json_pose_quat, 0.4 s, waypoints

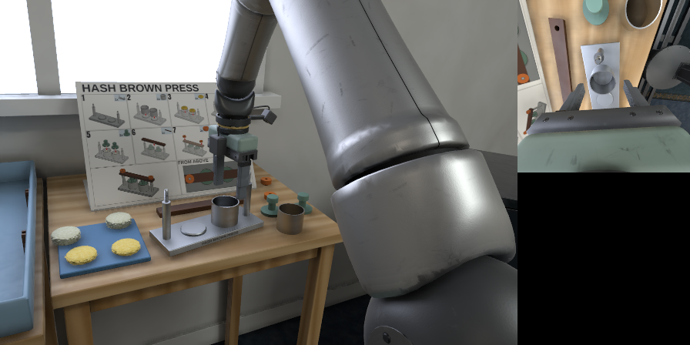R 620 -101 100, 0 0 -100, -98 -20 0, 73. Base. Camera -62 213 421, 82 -46 -36, -46 -88 8
{"arm": {"position": [0.620, -0.101, 0.100], "rotation": [0.001, -0.775, 0.632, 0.001], "gripper": 0.073}, "base": [0.000, 0.000, 0.000]}

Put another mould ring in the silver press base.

{"arm": {"position": [0.595, -0.165, 0.149], "rotation": [0.001, -0.775, 0.632, 0.002], "gripper": 0.076}}
